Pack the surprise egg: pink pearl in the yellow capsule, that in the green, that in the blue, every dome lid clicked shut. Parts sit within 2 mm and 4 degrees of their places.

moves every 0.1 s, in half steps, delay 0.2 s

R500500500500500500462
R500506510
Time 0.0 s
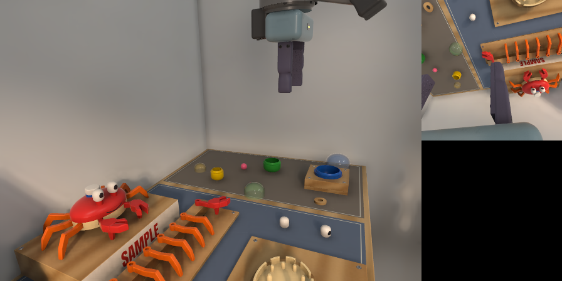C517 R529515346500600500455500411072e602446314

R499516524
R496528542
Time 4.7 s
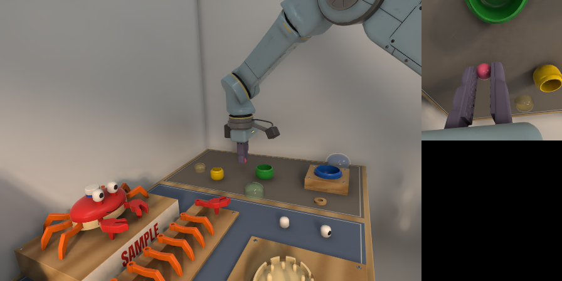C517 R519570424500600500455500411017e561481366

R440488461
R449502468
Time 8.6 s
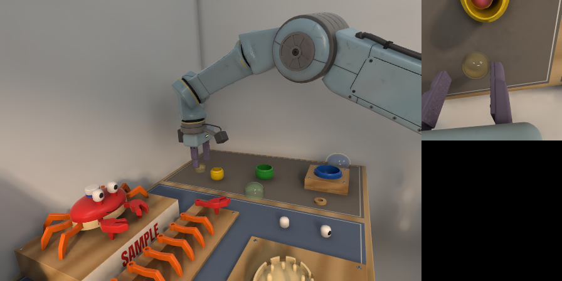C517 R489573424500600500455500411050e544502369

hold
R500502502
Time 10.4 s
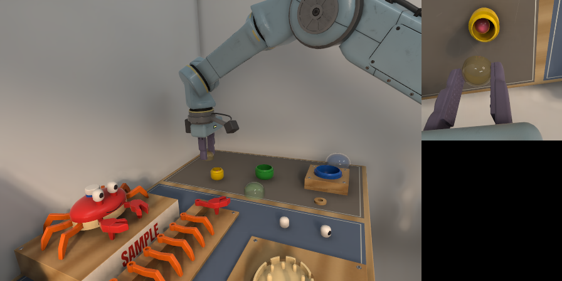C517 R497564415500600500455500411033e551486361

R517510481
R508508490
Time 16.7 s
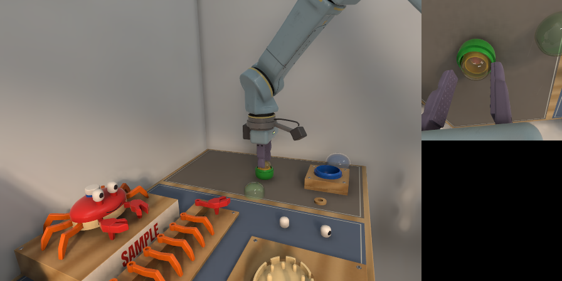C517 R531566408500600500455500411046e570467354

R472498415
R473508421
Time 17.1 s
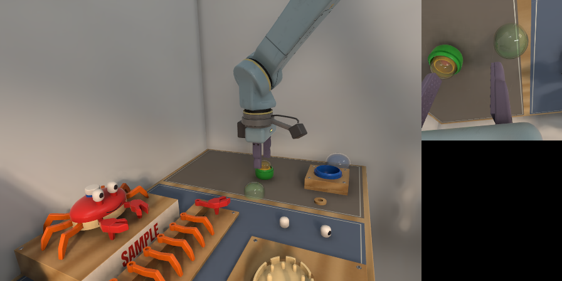C517 R525563391500600500455500411063e569462344

R489514468
R495508486
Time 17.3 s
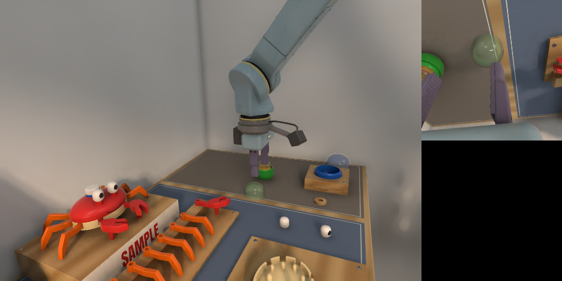C517 R524564386500600500455500411063e569462343

hold
hold
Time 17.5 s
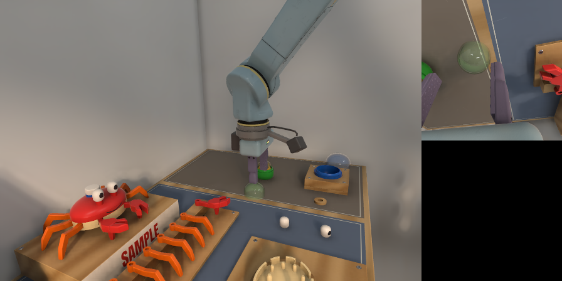C517 R522566382500600500455500411063e568462341

R498510502
R498520506
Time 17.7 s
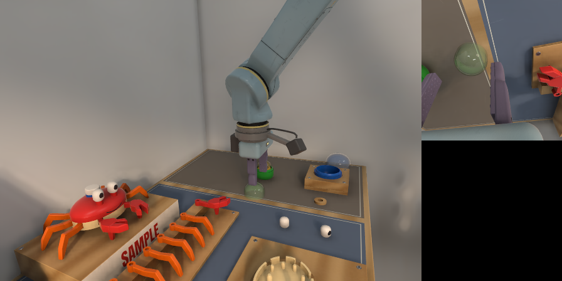C517 R522566382500600500455500411063e568462342

R498528510
R498530510
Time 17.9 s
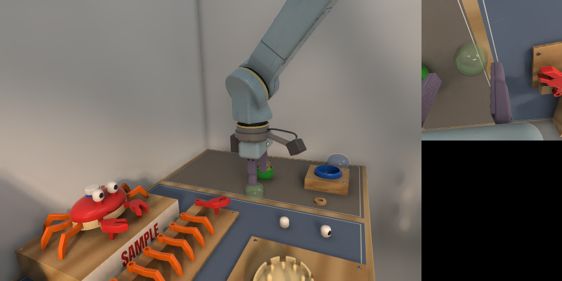C517 R522568382500600500455500411063e566463343

R496530508
R498524506
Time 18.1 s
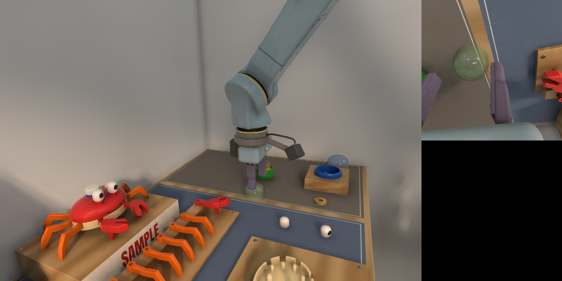C517 R522571384500600500455500411063e565465344

R498518504e486510501
R500510502
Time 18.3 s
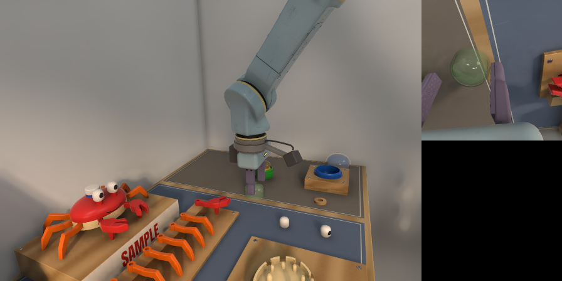C517 R521574384500600500455500411063e563466346

R500506500
R500502502
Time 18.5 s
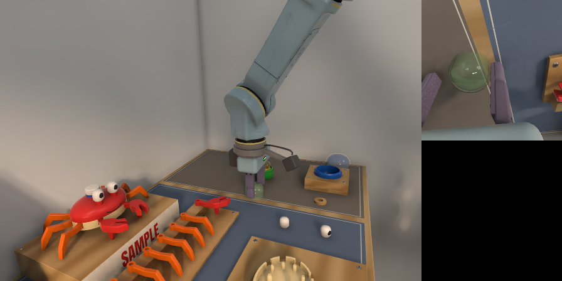C517 R521576385500600500455500411063e562467346

hold
R500500500500500500476
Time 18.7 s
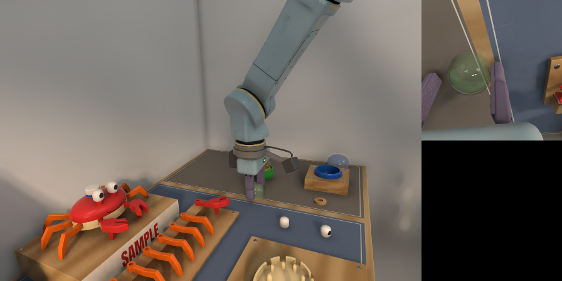C517 R521576385500600500455500411063e562467346

hold
hold
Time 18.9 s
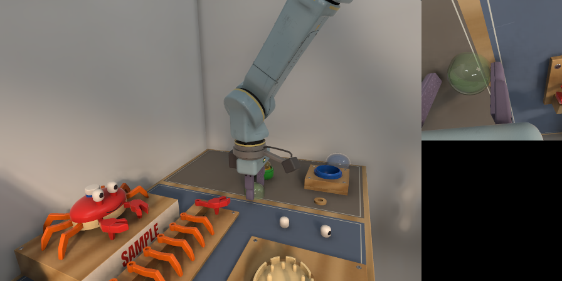C517 R521576385500600500455500411063e562467346

hold
hold
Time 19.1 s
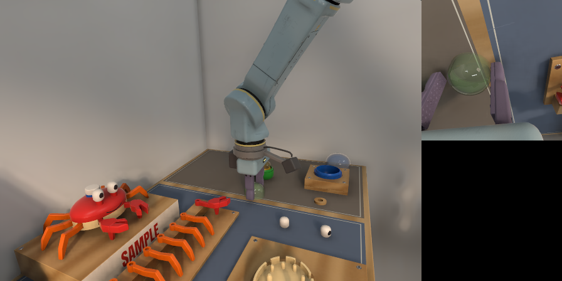C517 R521576385500600500455500411046e562467346

hold
R500496500
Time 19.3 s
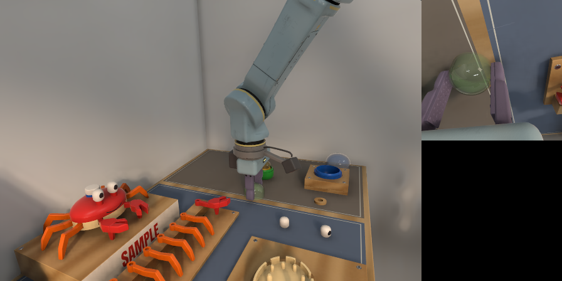C517 R521576385500600500455500411046e562467346

R500482500500500500490
R502466504
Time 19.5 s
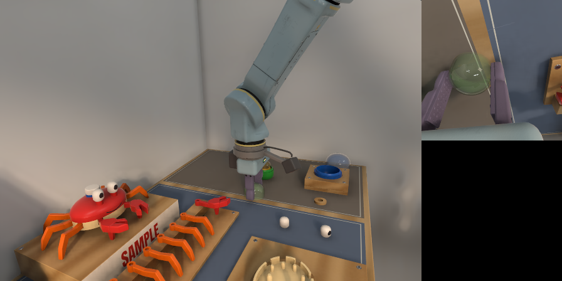C517 R521576385500600500455500411046e562467346

R507450514
R513442531
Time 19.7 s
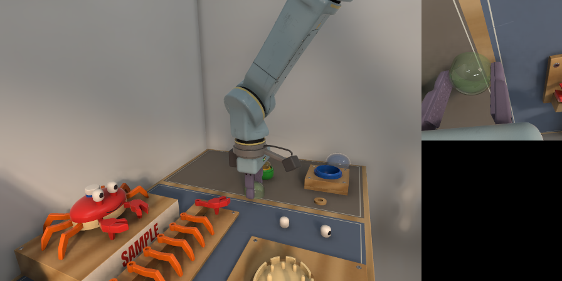C517 R521574385500600500455500411046e563466345

R526450555
R533464573
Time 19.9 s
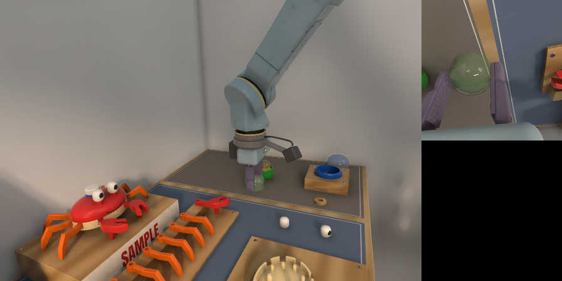C517 R522568387500600500455500411046e567464344

R533486571
R529500563
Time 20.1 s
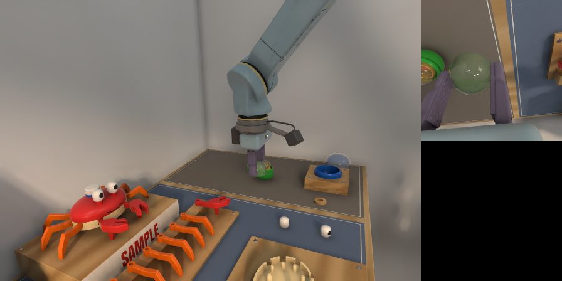C517 R525562394500600500455500411046e569463347

R522510545
R515512531
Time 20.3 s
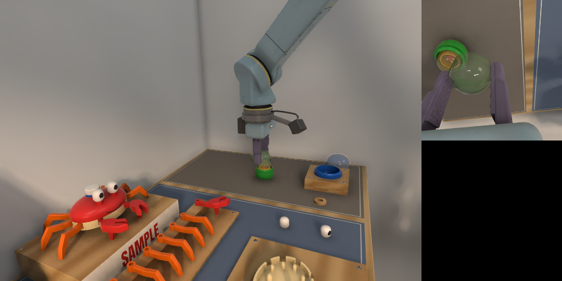C517 R529561402500600499455499411046e570465351

R507510514
hold
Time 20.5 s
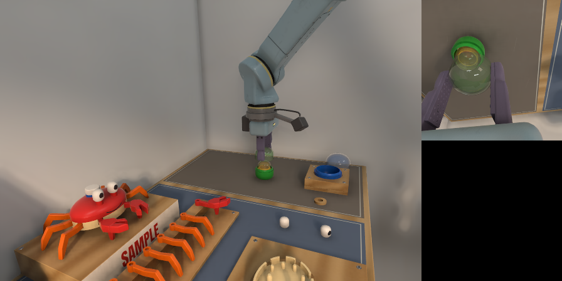C517 R531563406500600499455500411046e571466353

hold
hold
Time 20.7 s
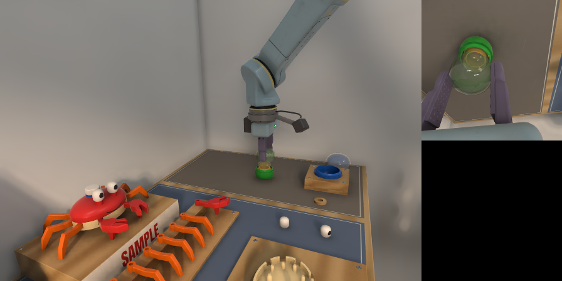C517 R532563407500600500455500411046e571466354

R496508502
R494516504
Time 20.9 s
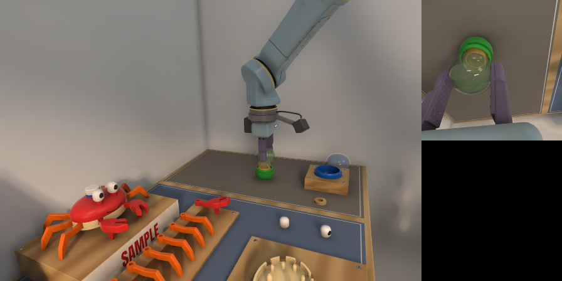C517 R532563407500600500455500411046e571466353

R496520504
R498518502
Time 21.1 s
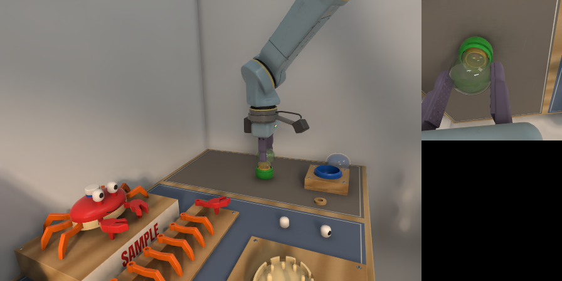C517 R531565407500600500455500411046e570467354

R498518500
R500514500
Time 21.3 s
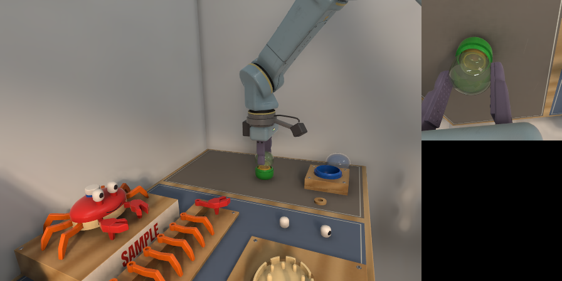C517 R531567408500600500455500411046e569468355

R502510500
R500510500
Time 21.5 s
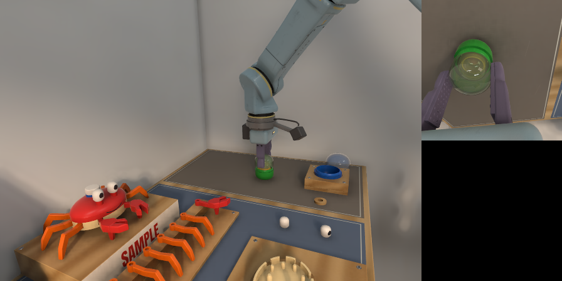C517 R530569408500600500455500411046e568469356

R500512500
R500512500
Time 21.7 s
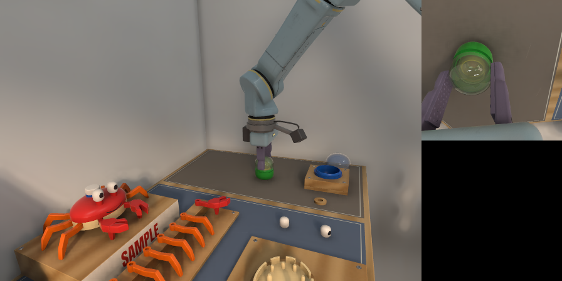C517 R531570408500600500455500411046e568469356

R500520500498500502500
R500528498496500502500
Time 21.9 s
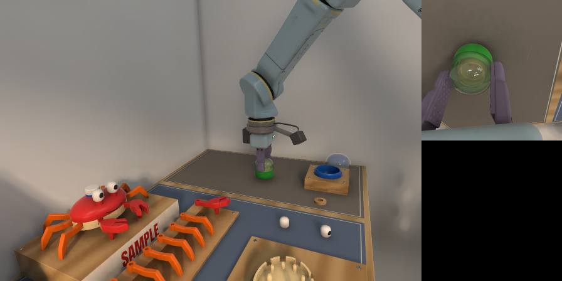C517 R531570408500600500455500411046e568469356

R500528498
hold
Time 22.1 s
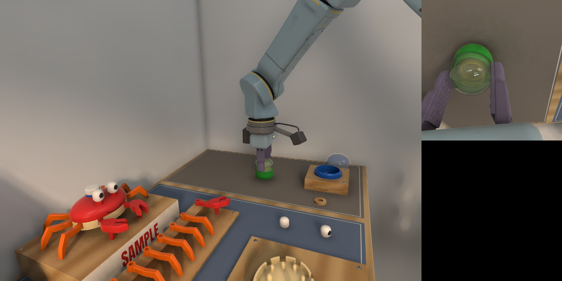C517 R531570408499600501455500411046e568469356

hold
R500494498496500500500
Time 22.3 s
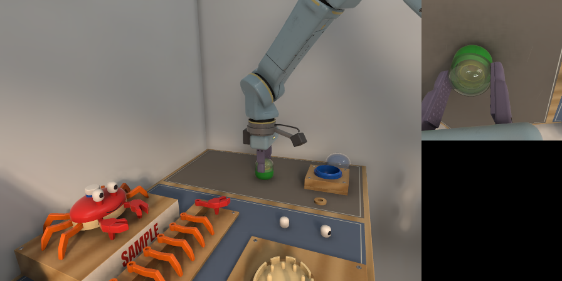C517 R531571408499600501455500411046e568469357

R504464498498500498500
R522440493
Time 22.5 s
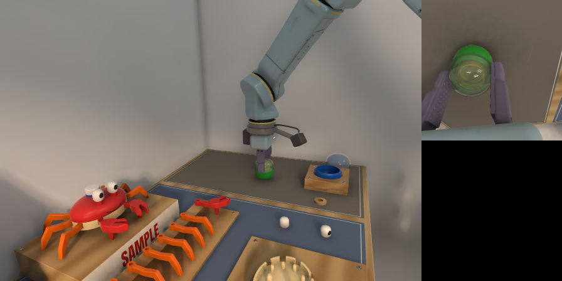C517 R531571408499600500455500411046e568469356

R541436484
R563450477
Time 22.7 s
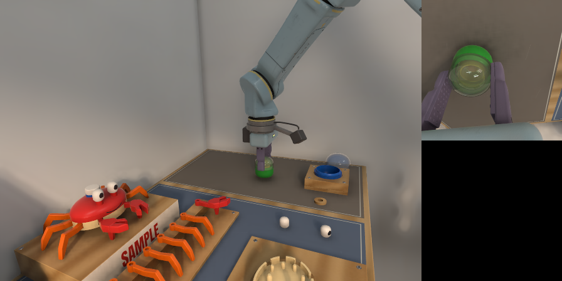C517 R532566407500600500455500411046e571466354

R581462469
R592478464
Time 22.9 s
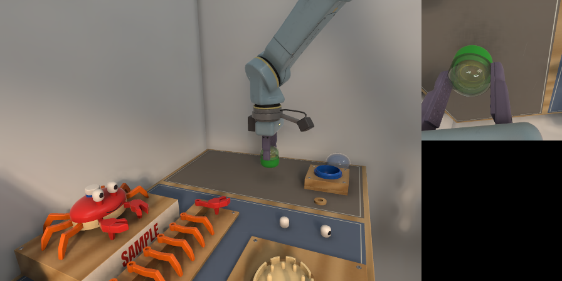C517 R537560405500600500455500411046e577461349

R592490462
R581502469
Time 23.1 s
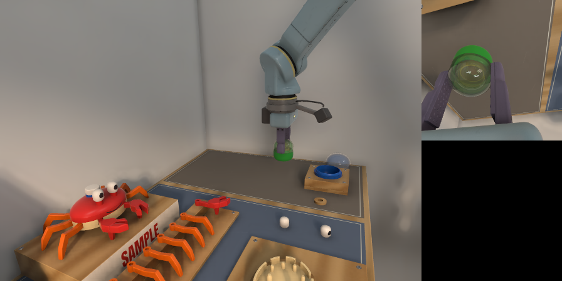C517 R547556402500600500455500411046e583457345

R569510475
R549514480
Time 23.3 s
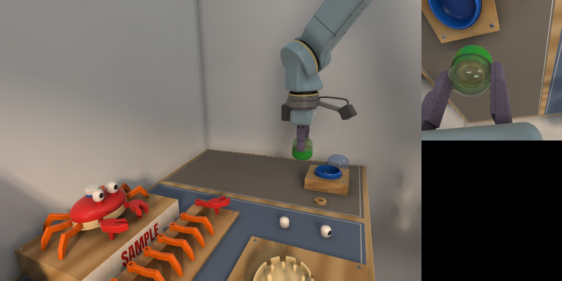C517 R556556398500600500455500411046e589454342

R533512487
R516508495
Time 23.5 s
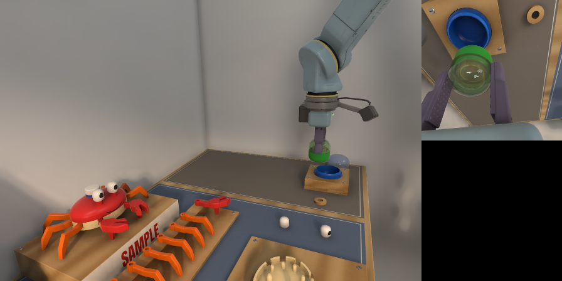C517 R563557395500600500455500411046e591453340

hold
hold
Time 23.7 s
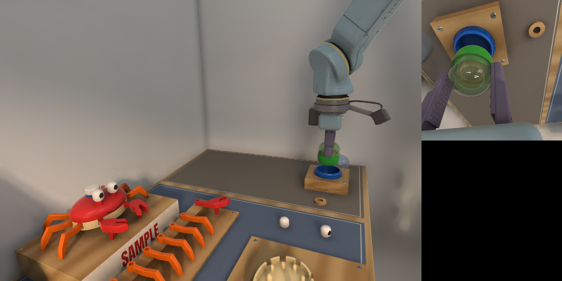C517 R566558394500600500455500411046e592452340

R496508502
R494518504
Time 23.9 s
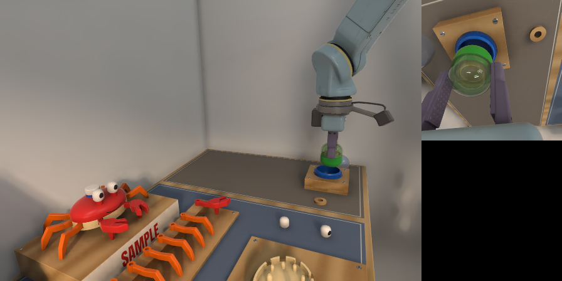C517 R567558394500600500455500411046e592452340

R496526504
R498528504
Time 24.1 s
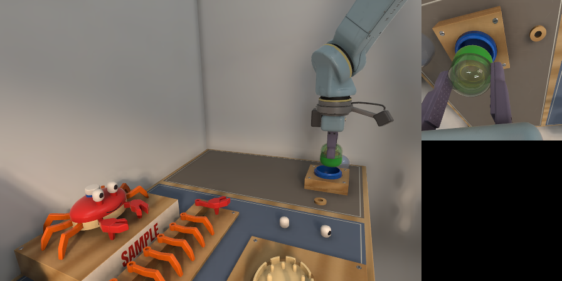C517 R566560394500600500455500411046e591453342

R498526502
R500524500
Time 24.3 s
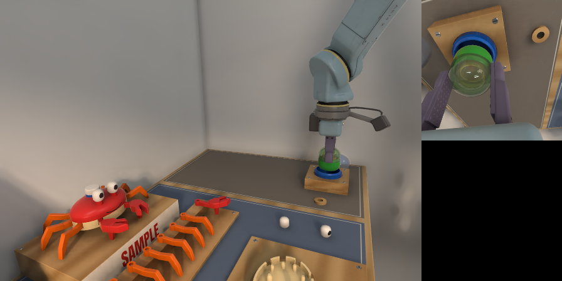C517 R566563395500600500455500411046e589454344

R502518500
R500514500
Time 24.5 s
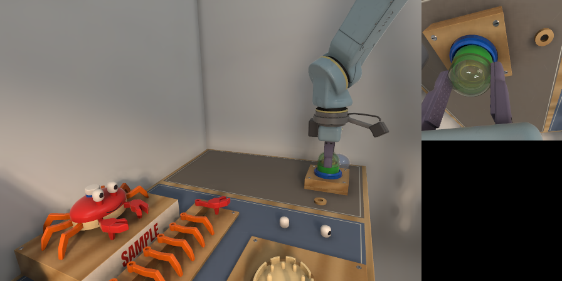C517 R565566395500600500455500411046e588455345

R500508500
R500504500500500500510
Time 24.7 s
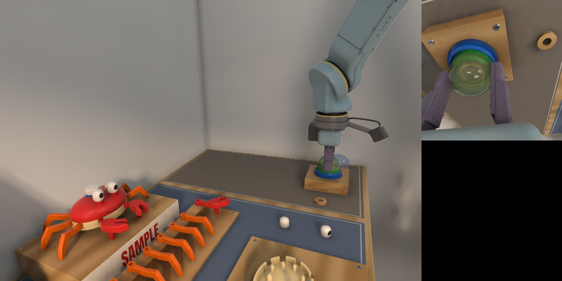C517 R566567395500600500455500411046e588456346

R500500500500500500509
hold
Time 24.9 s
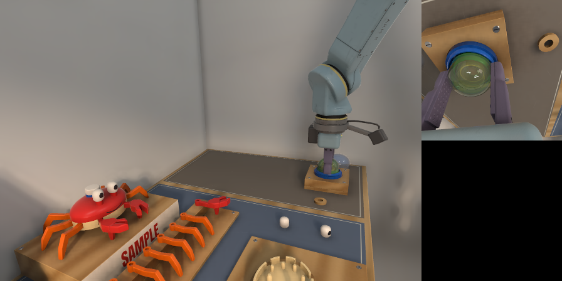C517 R566568395500600500455500411046e587456347

R500500500
R500498500
